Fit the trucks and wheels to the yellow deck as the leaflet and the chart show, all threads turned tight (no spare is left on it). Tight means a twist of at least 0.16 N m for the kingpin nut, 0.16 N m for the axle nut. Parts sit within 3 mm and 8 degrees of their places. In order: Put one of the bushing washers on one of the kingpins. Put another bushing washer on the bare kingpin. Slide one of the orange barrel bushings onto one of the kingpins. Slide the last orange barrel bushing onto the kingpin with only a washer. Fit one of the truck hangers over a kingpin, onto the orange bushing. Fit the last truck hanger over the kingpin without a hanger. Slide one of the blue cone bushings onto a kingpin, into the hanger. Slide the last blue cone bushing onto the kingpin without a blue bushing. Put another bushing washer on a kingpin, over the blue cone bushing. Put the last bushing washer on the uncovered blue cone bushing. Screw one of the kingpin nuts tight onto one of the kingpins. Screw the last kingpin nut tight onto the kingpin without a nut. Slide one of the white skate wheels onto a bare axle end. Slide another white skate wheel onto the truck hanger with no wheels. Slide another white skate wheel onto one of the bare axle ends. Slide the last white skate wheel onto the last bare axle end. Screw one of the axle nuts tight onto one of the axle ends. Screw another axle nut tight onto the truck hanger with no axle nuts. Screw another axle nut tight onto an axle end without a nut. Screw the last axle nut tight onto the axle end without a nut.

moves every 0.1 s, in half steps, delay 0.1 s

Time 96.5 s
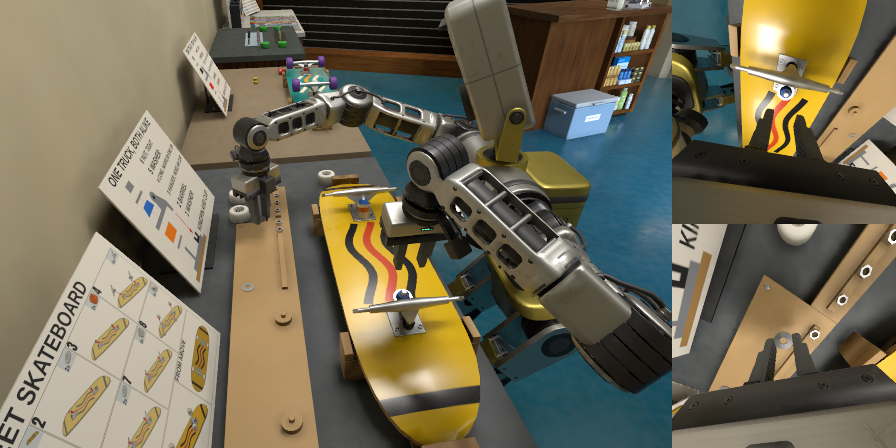C534 R452640465500600500558500581024e508585511 L528611387496596526401500483029e577590327

R562442512492522497500
R590470518489532495500
R606486520487540494500
R614494521486544493500e547472601
R619498521486544493500e553476592
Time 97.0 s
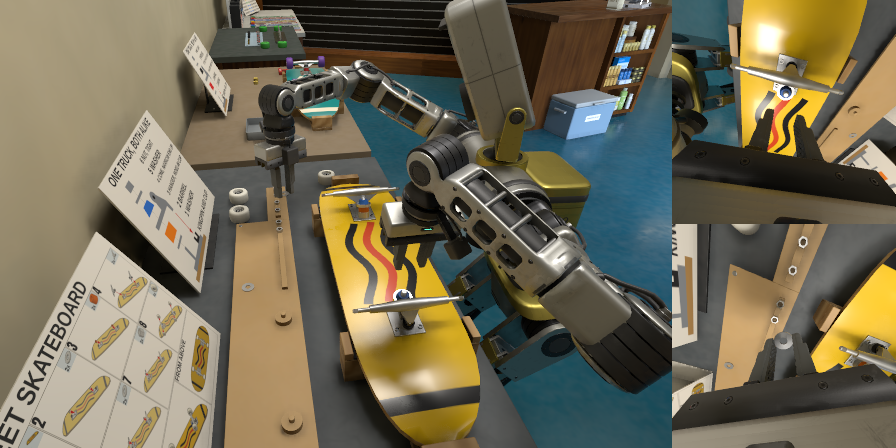C534 R470624469501600493575504566024e515574528 L528611387496596526401500483029e577590327

R620498520487542491500e555486586
R619498521486542488500e556494580
R611500519486540488500e556496570
R598504517489536488500
R577506512492528490500
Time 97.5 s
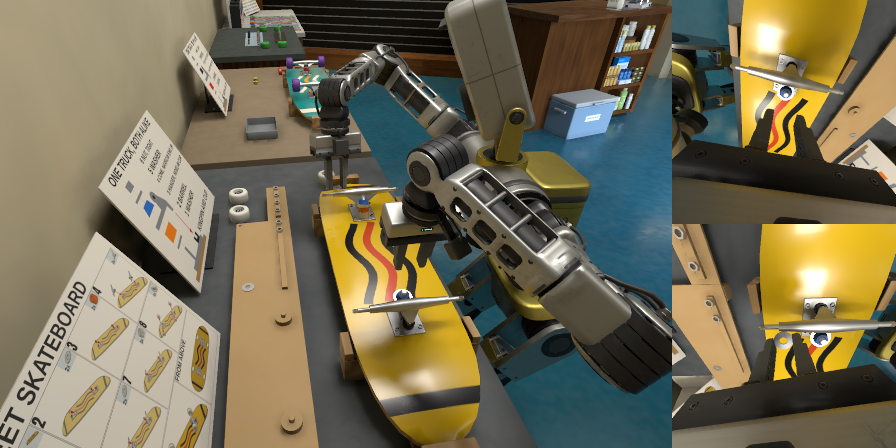C534 R501623474502598480595505532024e530570551 L528611387496596526401500483029e577590327

R554508506495520494500
R532508503496512495500
hold
hold
hold
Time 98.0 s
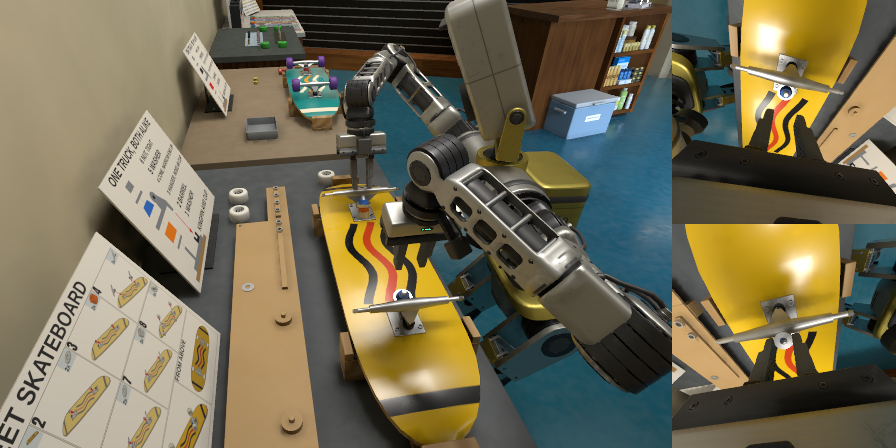C534 R513625476504597475599500516024e536571558 L528611387496596526401500483029e577590327

hold
hold
R503498485
R506496470
R504500476
R501506491
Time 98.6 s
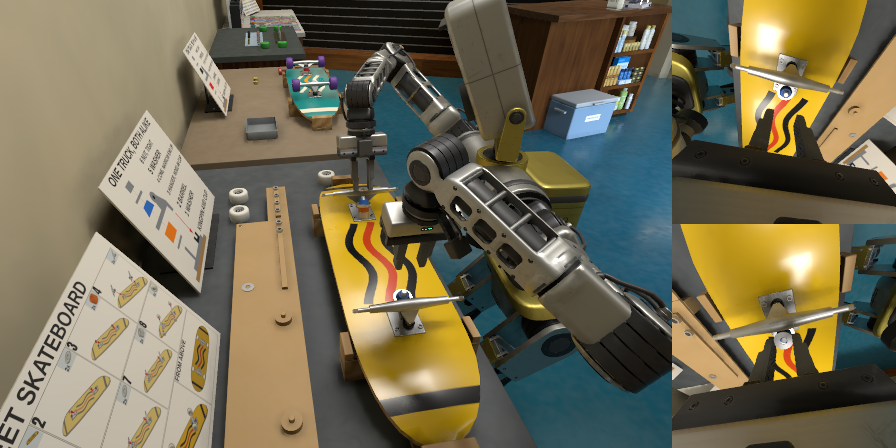C534 R514624474504597475599500516024e535569555 L528611387496596526401500483029e577590327

R499512497
R501512496
R501512496
R501512498
R501514498
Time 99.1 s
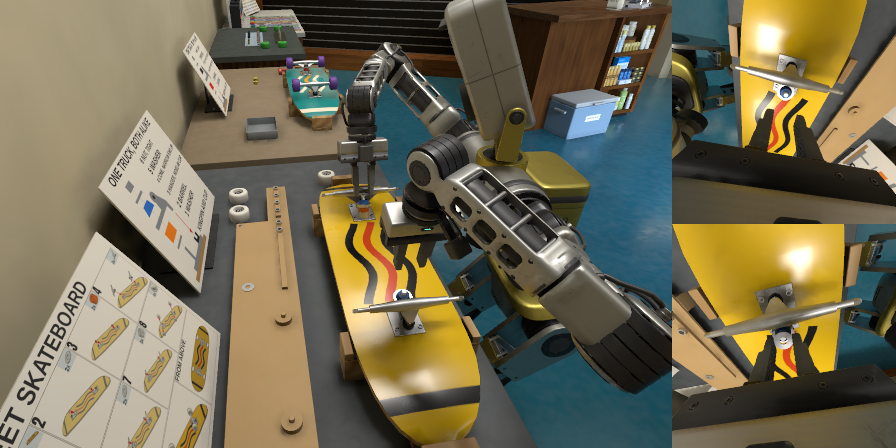C534 R514627471504597475599500516024e533570554 L528611387496596526401500483029e577590327

R501518496
hold
hold
R501510498
hold
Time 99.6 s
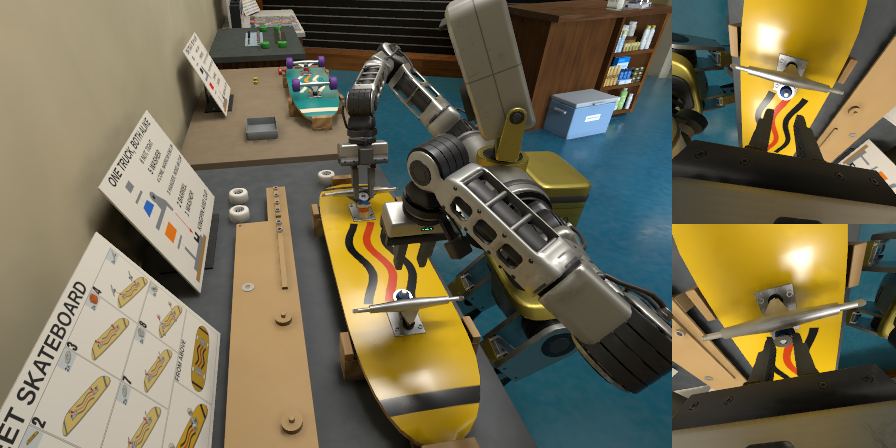C534 R514628471504597475599500516024e533570553 L528611387495596526401500483029e577590327

hold
hold
hold
hold
R501506498
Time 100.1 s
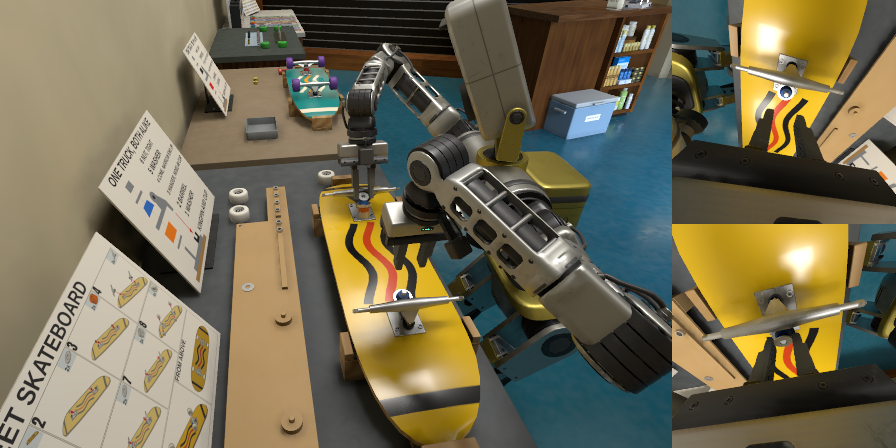C534 R514628471504597475599501516024e533570553 L528611387496596526401500483029e577590327

R500506500
R503506499
hold
R504504498
R502506497
R502506497500498500500
R499506497
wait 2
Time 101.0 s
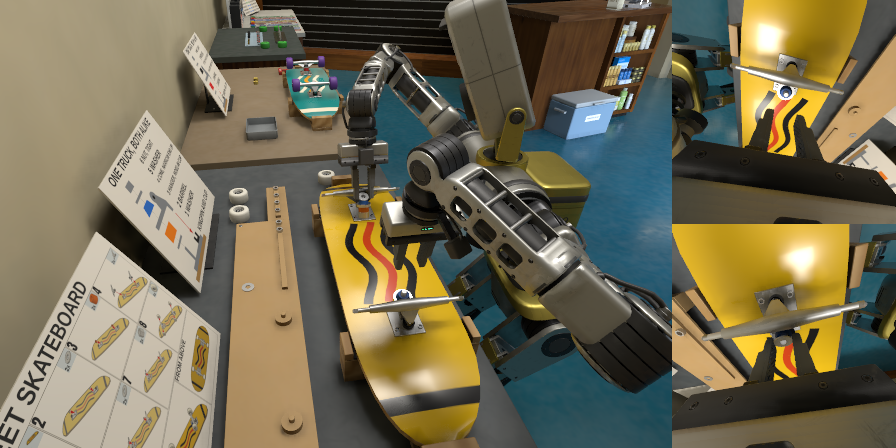C534 R514628471503597475599501517024e533570554 L528611387495596526401500483029e577590327

R501504496
R502504494
R500504493
R497504493498500499500
hold
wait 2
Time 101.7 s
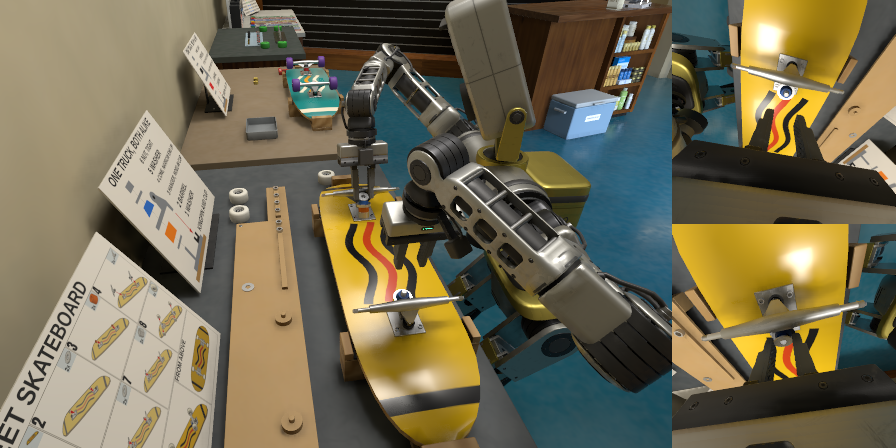C534 R514628471504597475599500517024e532570553 L528611387495596526401500483029e577590327

R496504495
hold
R497504498
hold
R499506497
R501506498
hold
R502504497
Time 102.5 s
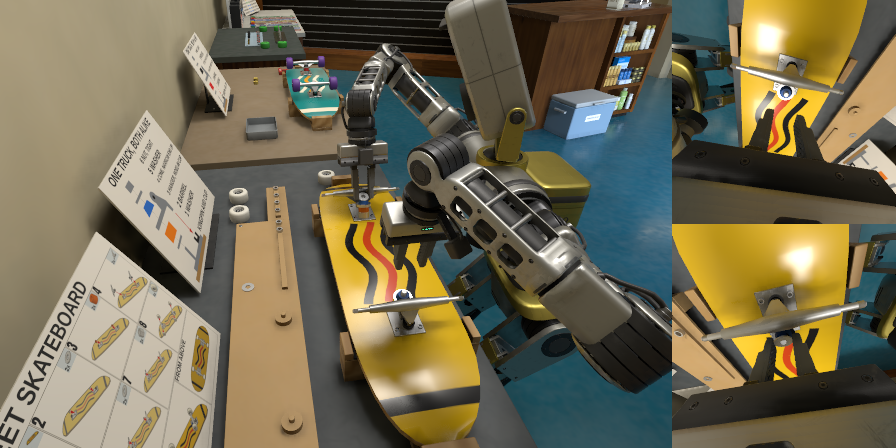C534 R514628471504597474599500517024e533570554 L528611387496596526401500483029e577590327

R505504496
hold
R506504495
R508504491
hold
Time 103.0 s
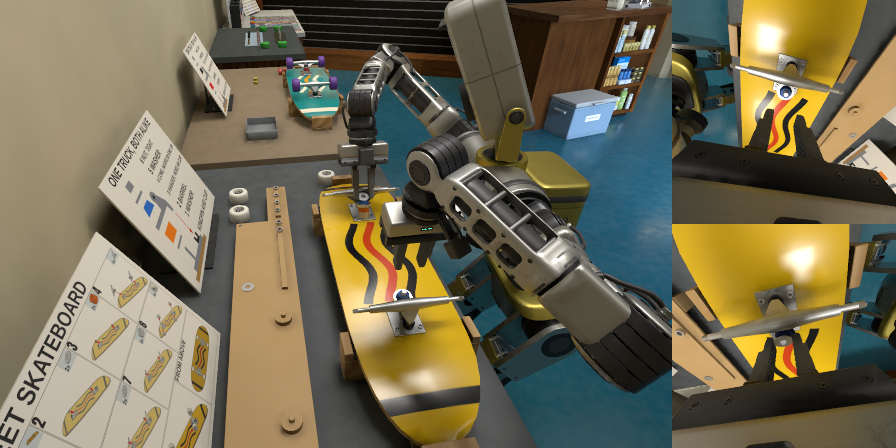C534 R514629471503597475599501516024e533570554 L528611387496596526401500483029e577590327

R507502490
hold
R505504493
R501506496
R498506499
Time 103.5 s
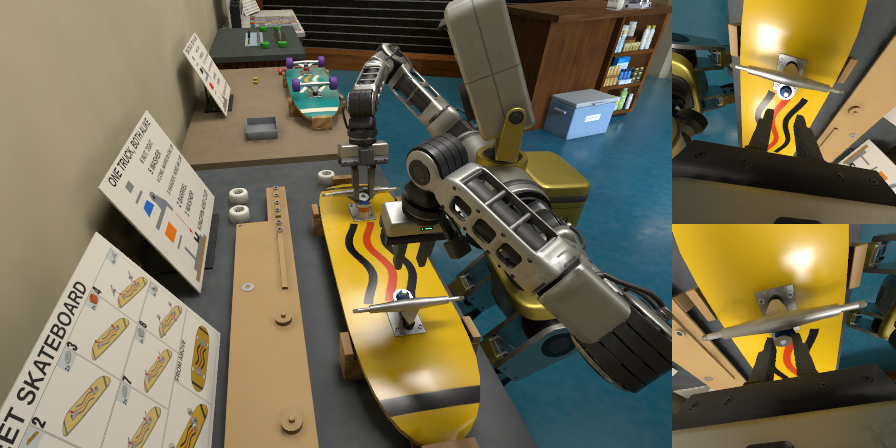C534 R514628471503597475599501517024e533570553 L528611387496596526401500483029e577590327

R497506501
R498506503
hold
R498508503
R499508502
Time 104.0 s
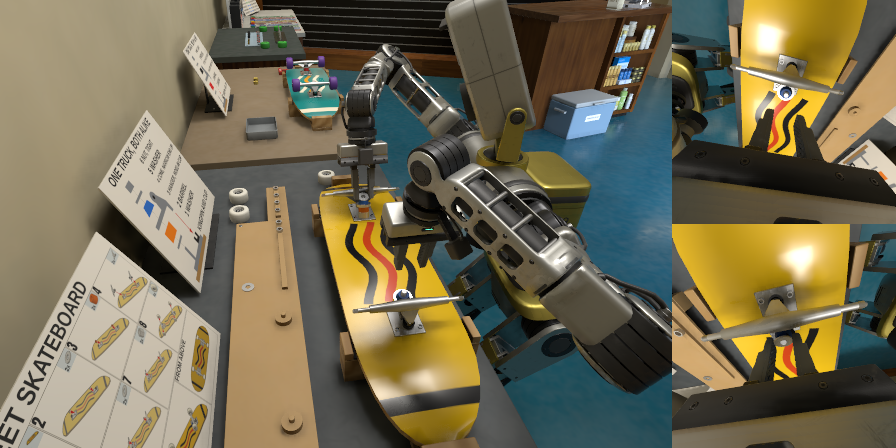C534 R514629471504596474599500517024e533571554 L528611387495596526401500483029e577590327

hold
R496506502
R497506501
hold
R498506499
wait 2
R496506499
R494506498
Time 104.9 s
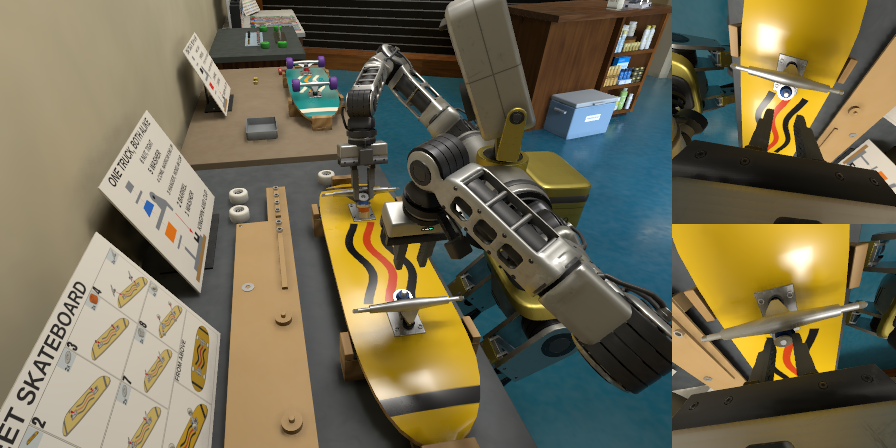C534 R514629471504597474599500517024e533571554 L528611387495596526401500483029e577590327

R491506499
hold
R488506499
R484506501
R486506503
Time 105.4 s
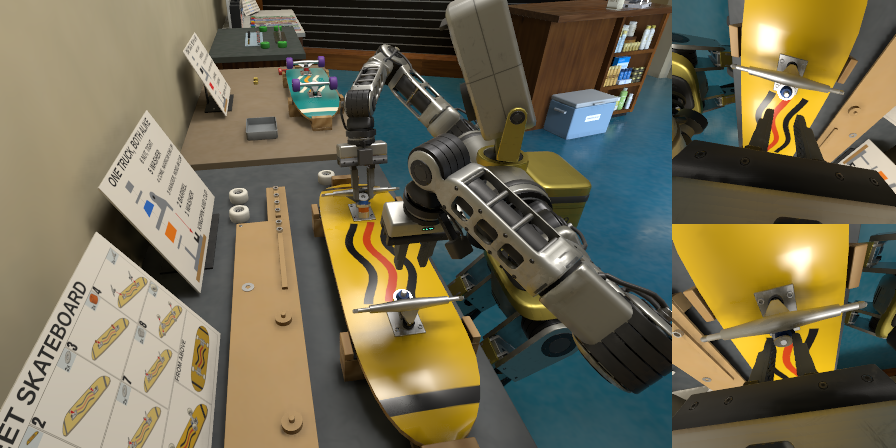C534 R514629471505597474599499517024e532571554 L529611387495596526401500483029e577590327

R498500499500500500500
hold
hold
hold
hold
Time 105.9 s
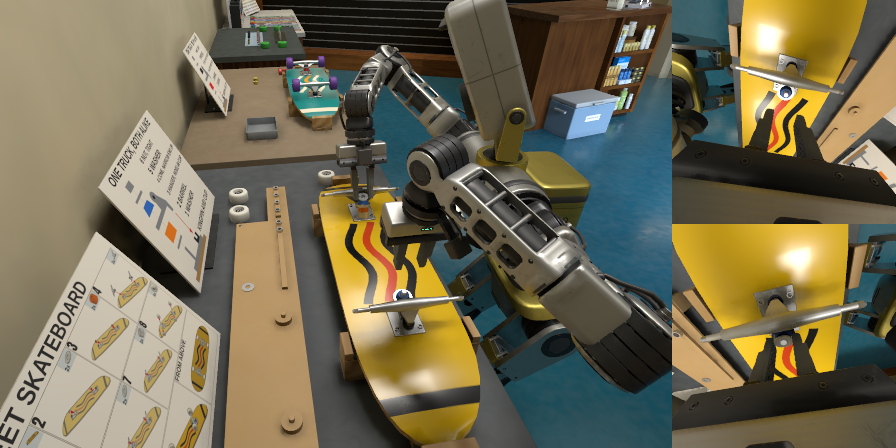C534 R514629471506597474598499517024e532571554 L528611387496596526401500483029e577590327

R498502499
hold
R498504499
R498506499
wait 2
R498500499497500501500
R499494502493500500500
R499492502481500499500
R500494500469502496500
R500496500460502494500
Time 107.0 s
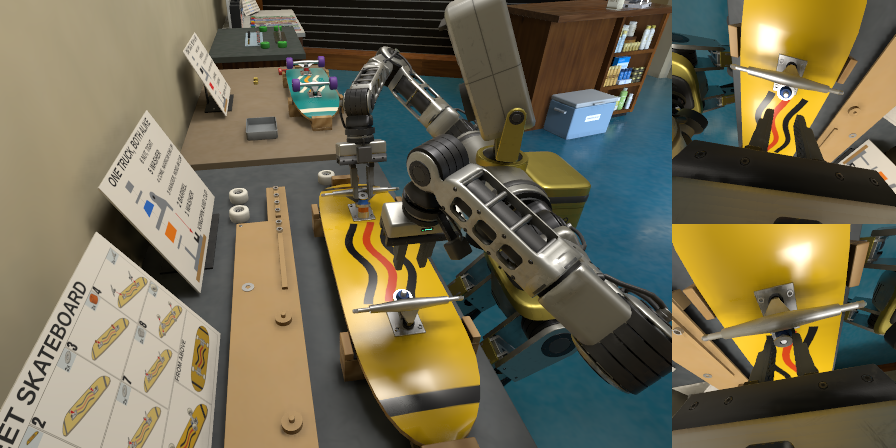C534 R514628471506595468598500517024e533574557 L528611387496596526401500483029e577590327

R500496500460500494500
R500498500467500494500
R500498500476500496500
R501498498487500498500
hold
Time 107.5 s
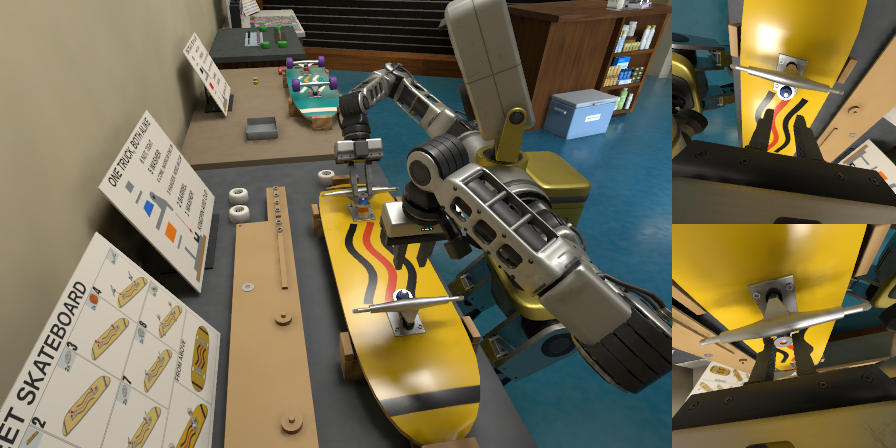C534 R514627471510580441599500517024e539587569 L528611387496596526401500483029e577590327

R500500500
hold
hold
R500502500
R500504500
R501508498
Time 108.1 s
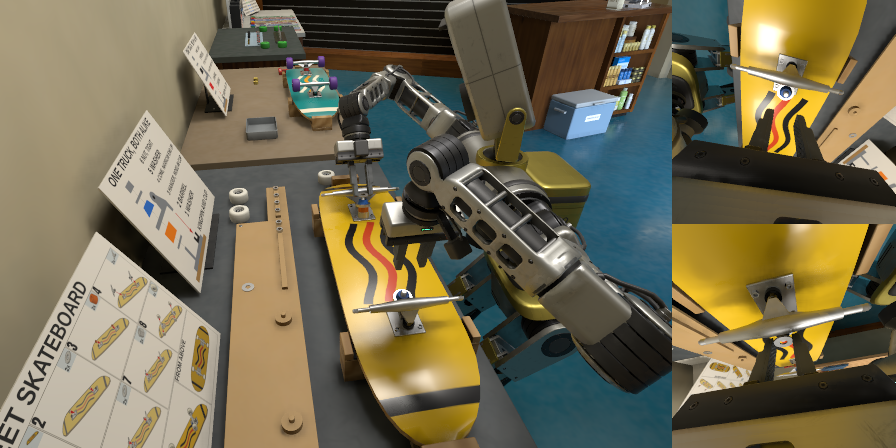C534 R514627471510579439599500517024e540587569 L528611387496596526401500483029e577590327

R501510498
R501510498
R501508498
R499508497
R499508497
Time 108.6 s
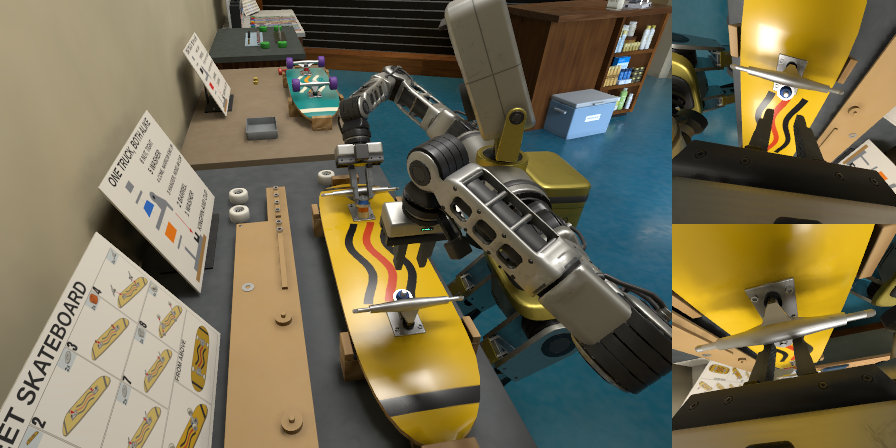C534 R514629471510579439599500516024e540588569 L528611387496596526401500483029e577590327

R500500500
hold
hold
hold
hold
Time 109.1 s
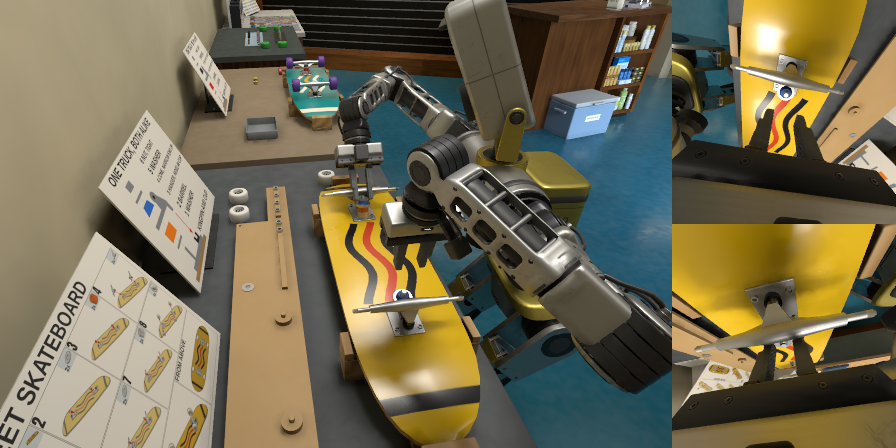C534 R514629470510579439599500516024e539588569 L528611387496596526401500483029e577590327

hold
R500500500500500500510 L500500500500500500504
R500500500500500500505
R500498500 L496502502
R499486504 L476508510497500501500
R499468509 L451516517496500499500
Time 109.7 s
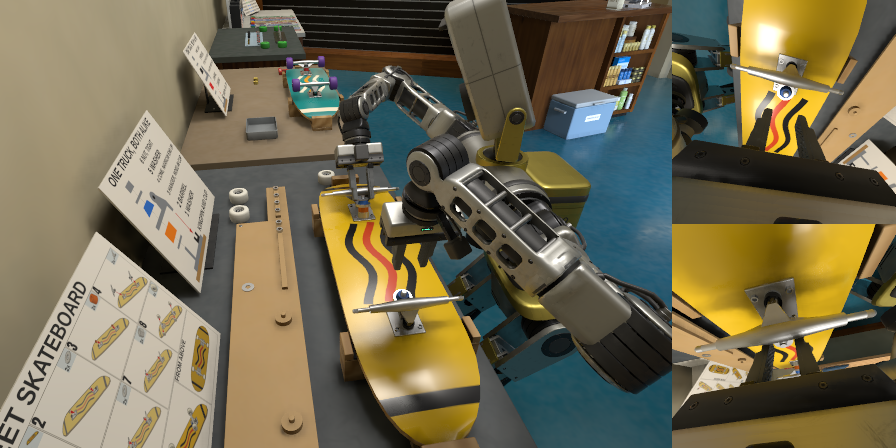C534 R514629470510579439599500517029e539588569 L528611387496596526401500483033e577589327

R499442509 L425526528492500497500
R498424506 L406532534491500499500
R498426503 L394536541490500500500e414448550
R501444503 L390536543490500500500e409452561
R501468503 L387536544488500499500e406464569
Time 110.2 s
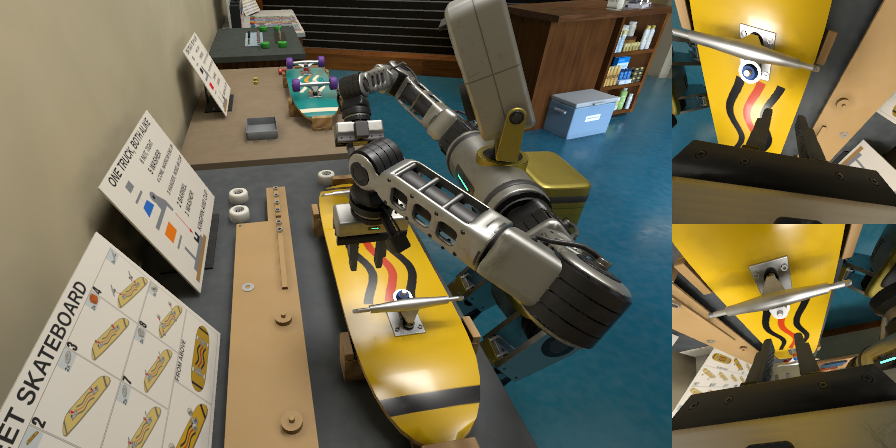C534 R514614472510579439599501516029e541584569 L508618394497598519401500484033e560578335

L388538542488500499500e406480576
L388538542490500500500e406492583
L387536544490500500500e411504587
L387536544490498500500e414512596
L390538543490498500500e419522602
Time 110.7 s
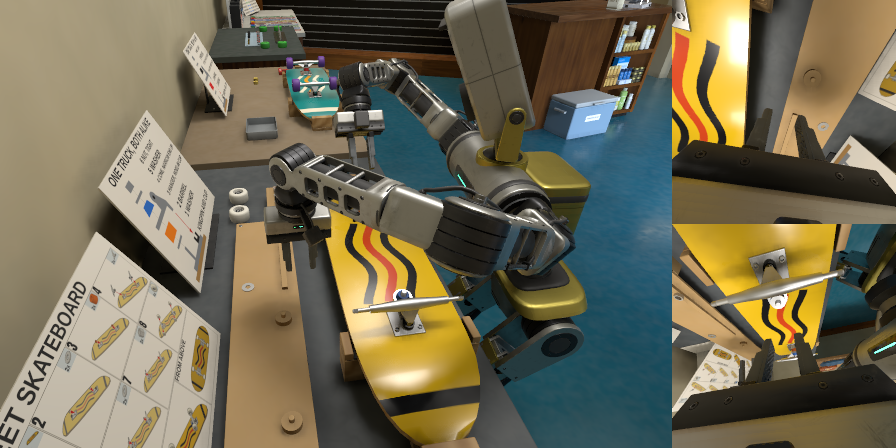C534 R514610473510579439599500516029e541583568 L481627405499599510401501484033e535574356

L399536537490500500500
L412534532492500502500
L437528524494500501500
L460522516
L479512505499500502500
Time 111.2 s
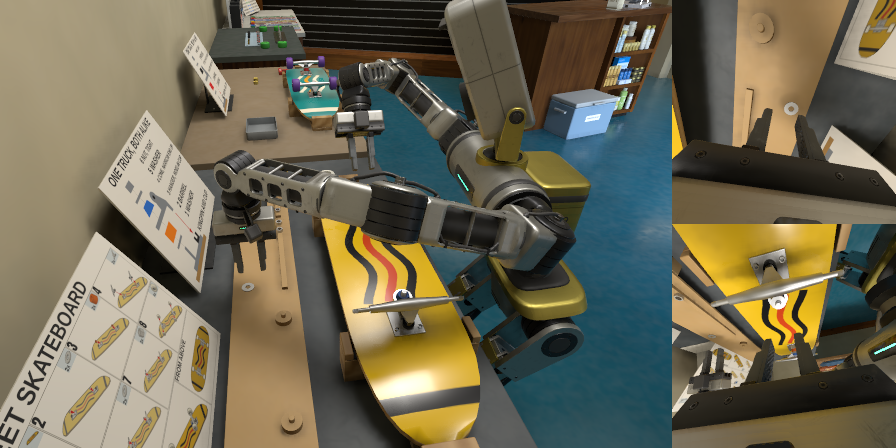C534 R514610473510579439599500516029e541583568 L454637415501600501401501484033e518582381

hold
L498498499499500502500
hold
hold
hold
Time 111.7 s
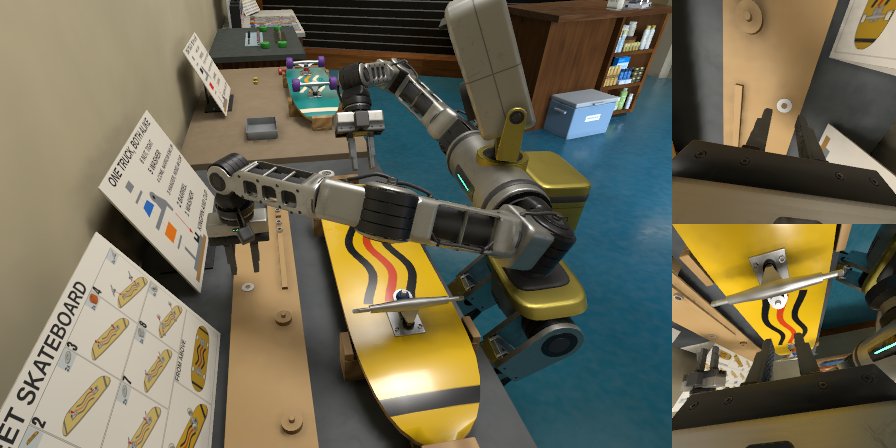C534 R514610473510579439599500517029e541583568 L452639416500600501401500484033e517584384

L500518500
L498534499
L498544499
L500542500
L500536500
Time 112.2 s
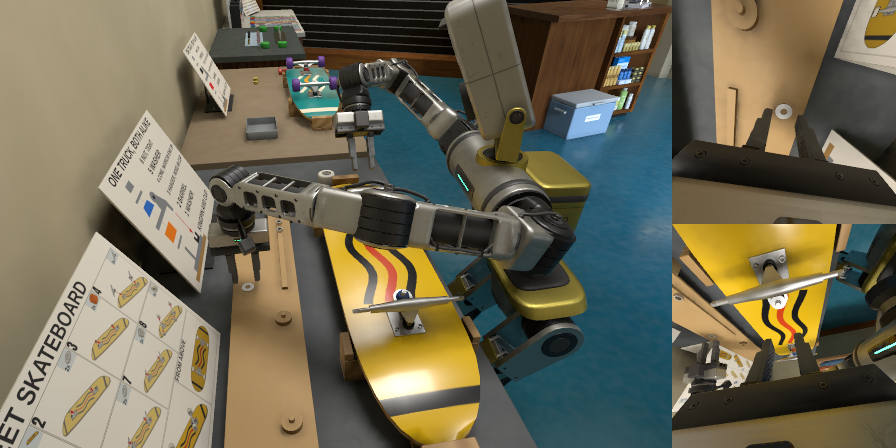C534 R514610473510579439599500517029e541583568 L451646416500600501401500484033e516586383

L500528500
hold
L500504500
hold
hold
L500500500500500500467
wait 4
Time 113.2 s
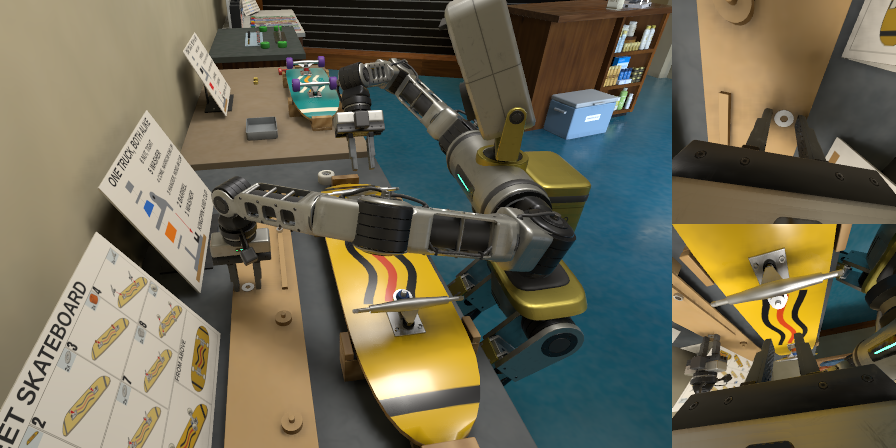C534 R514610473510579439599500517029e541583568 L451650416500600501401500484033e515589383

hold
hold
hold
L500494500
L500484500
L513472495
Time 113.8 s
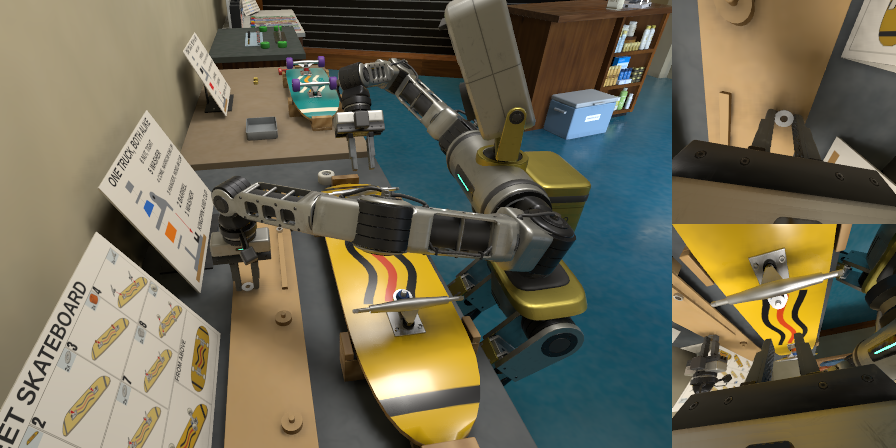C534 R514610473510579439599500517029e541583568 L451650416500600501401500484025e515589383

L535462485503500499500
L563460473506500502500
L589464462509500501500e559452400
L606466456510500500500e574460393
L612468454513500499500e582474396
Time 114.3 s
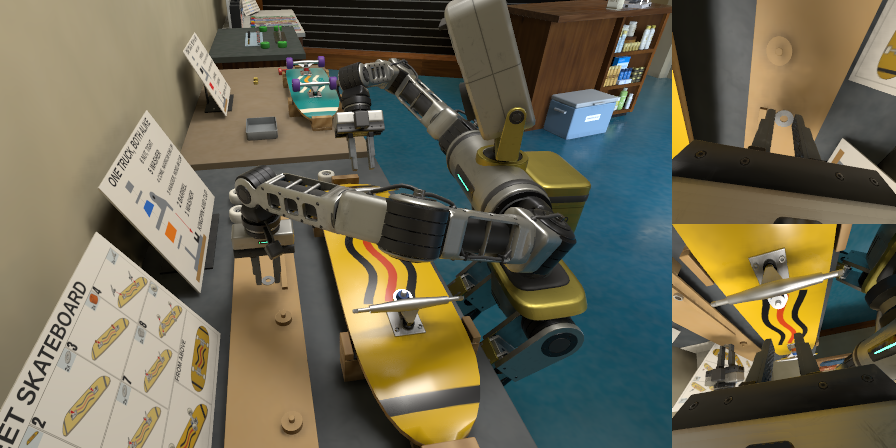C534 R514610473510579439599500517029e541583568 L467640410498600505401499484025e524580368

L612470454513500499500
L613470452510500500500
L612468454510500500500
L612468454510500500500
L611468453510500500500
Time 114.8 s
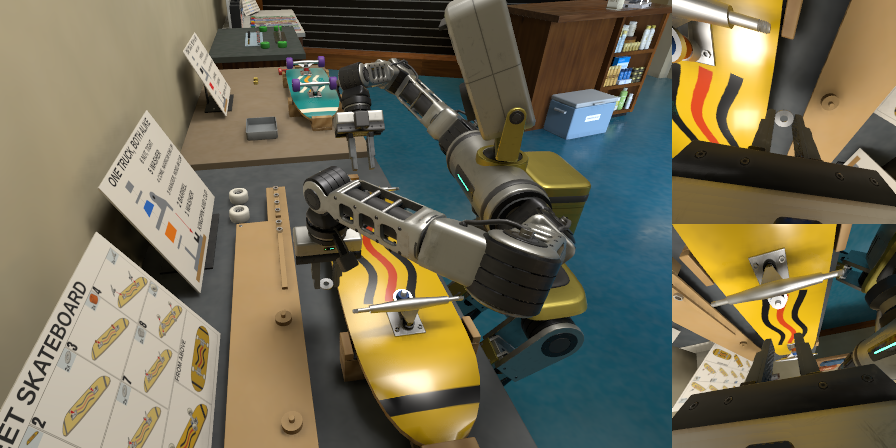C534 R514610473510579439599500517029e541583568 L493633399496599514401499483025e548578342

L613468452510500500500e607546440
L607472455510500500500
L595480461508500498500
L574488471507500497500
L552496480504500498500
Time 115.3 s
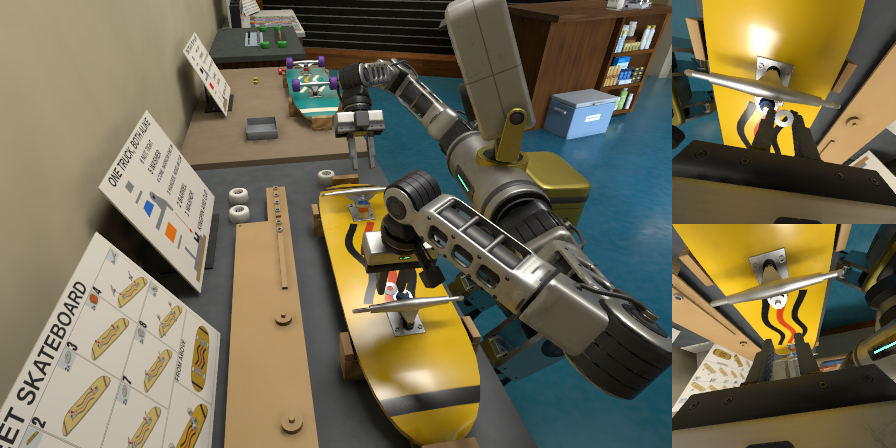C534 R514610473510579439599500517029e541583568 L523625386495597524401499483025e575592326

L530500489503502499500
hold
L503498499501500498500
L500498500
hold
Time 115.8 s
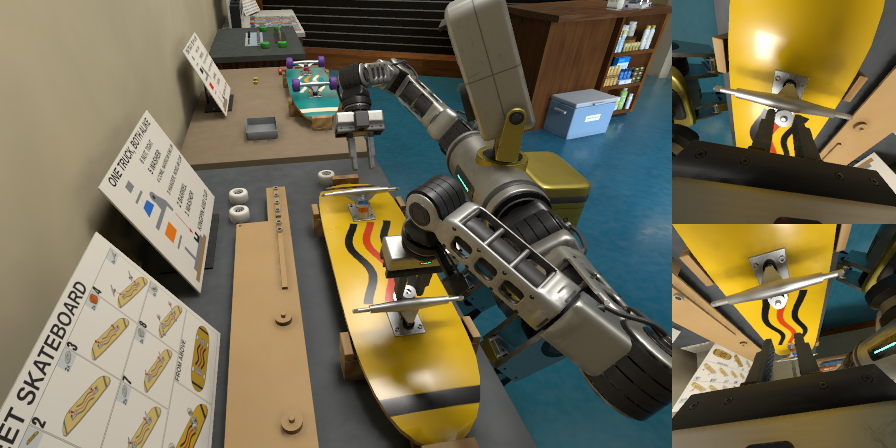C534 R514610473510579439599500517029e541583568 L529625384495596526401500484025e581598325

hold
L498500510
L495500521
L496502519
L499506509
L501510503
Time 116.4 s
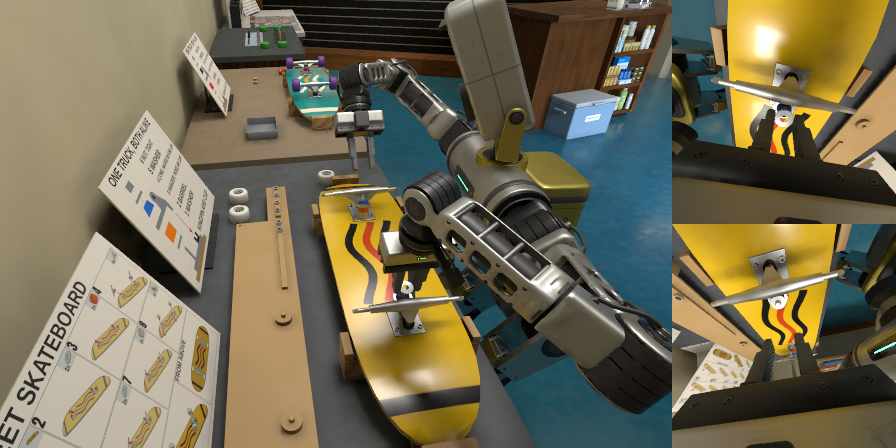C534 R514610473510579439599500517029e541583568 L528625387496597526401500484025e579596325

L501512503
L499514504
L498514503
L498514503
L501514503
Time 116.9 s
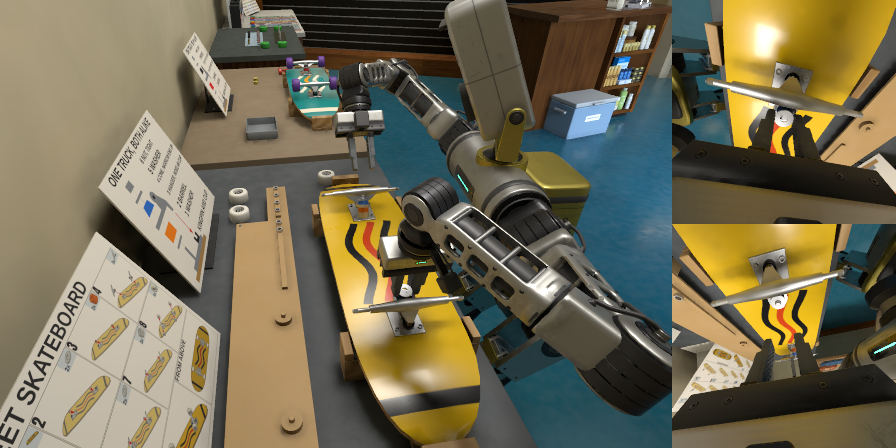C534 R514610473510579439599500517029e541583568 L528628388496596526401500483025e579597325

L501508503
hold
hold
L500500500500500500510
L500500500500500500504
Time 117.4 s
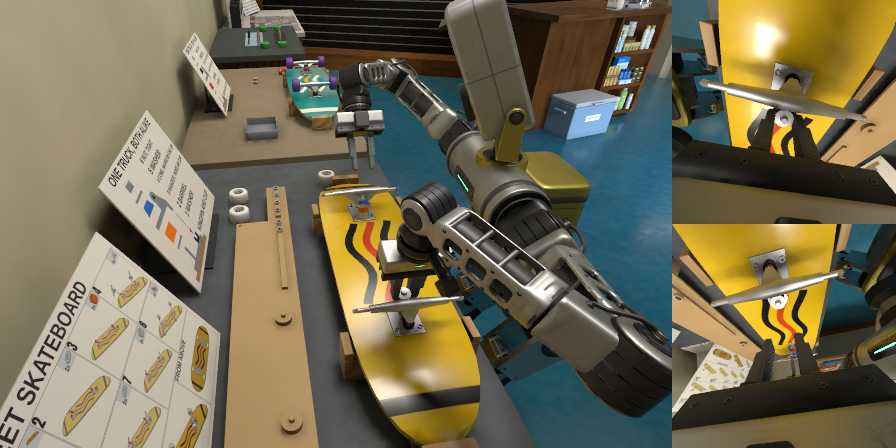C534 R514610473510579439599500517029e541583568 L528630389496596526401500483025e579597325

hold
hold
L500498500
L501486496
L500470493
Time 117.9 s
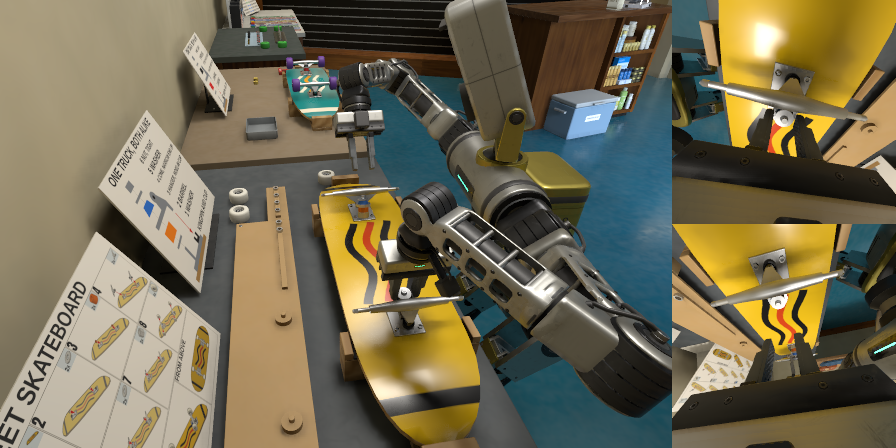C534 R514610473510579439599500517029e541583568 L528629389496596526401500483029e579597325

L494458501498498499500
L484454516497496498500e478450511
L463470543497492498500
L444490563495488497500
L431510579493484495500
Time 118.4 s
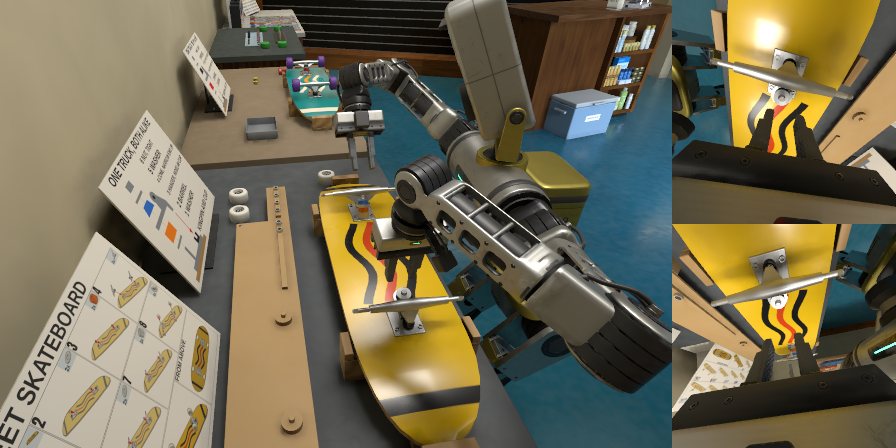C534 R514610473510579439599500517029e541583568 L526621390496597525402500481029e573587328

L427518588492484494500
L425522591493482495500e403432584
L422522592492482497500
L422520592492482497500
L423522593492482497500
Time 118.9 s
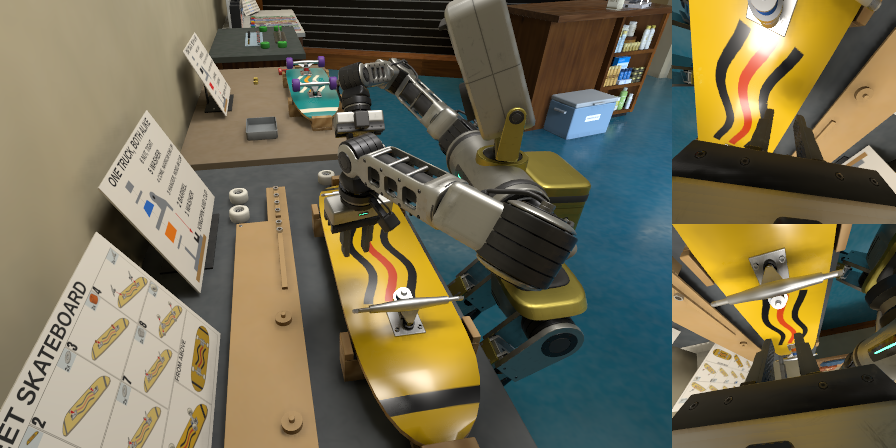C534 R514610473510579439599500516029e541583568 L507624412498598517406504467029e549569347

L425522591494482498500
L423522590494482498500e431496613
L422520592493482500500
L422520592491482499500
L423522590491482499500
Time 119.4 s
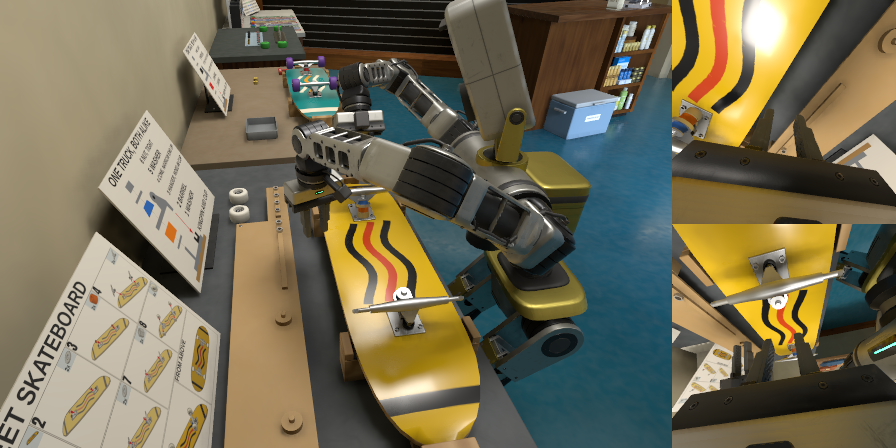C534 R514610473510579439599500517029e541583568 L487629436499600509412504452029e528566377

L424522589493482500500
L433522580493484500500
L443524568496488499500
L459522549497490501500
L471518531497494501500
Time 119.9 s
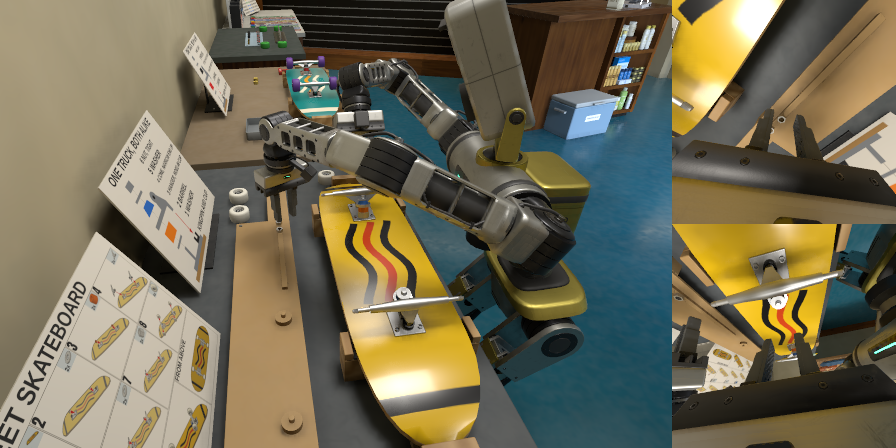C534 R514610473510579439599500516029e541583568 L468634459500600502421501439029e518578409

L484510516
hold
hold
hold
hold
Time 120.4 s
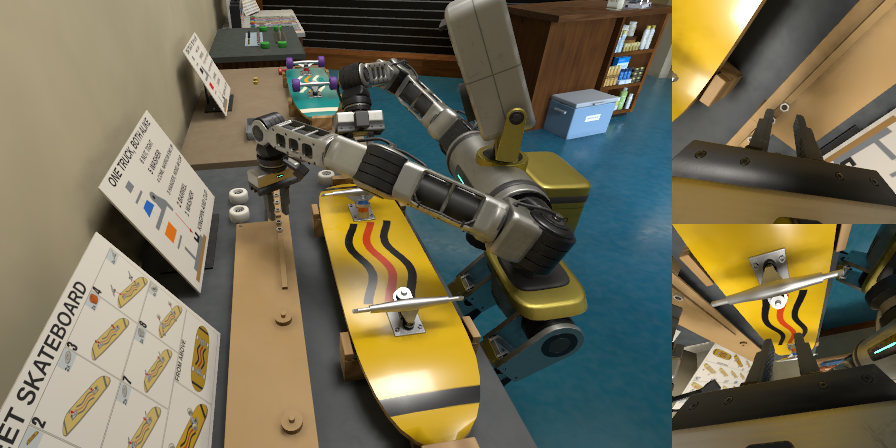C534 R514610473510579439599500517029e541583568 L463637465500600500423500436029e518584418

L498516499500494500500
L498530499500490500500
L500538500
L500536500500496500500
L500530500
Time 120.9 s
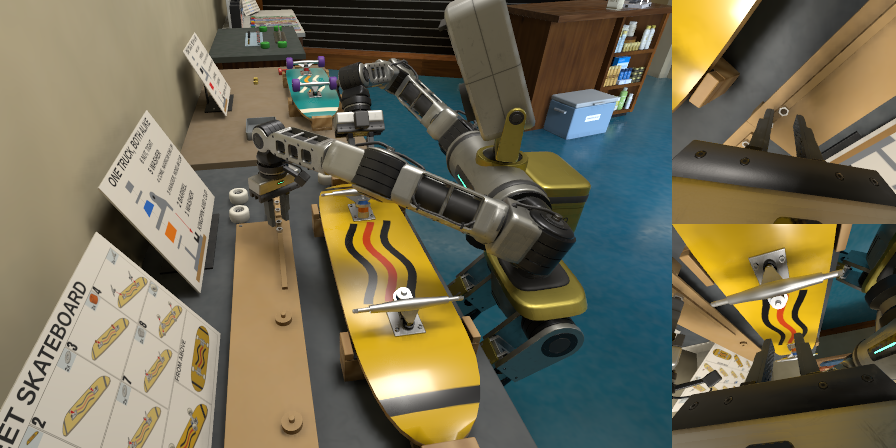C534 R514610473510579439599500517029e541583568 L463641465500600500426500433029e517586417

L500522500
L500512500
hold
hold
hold
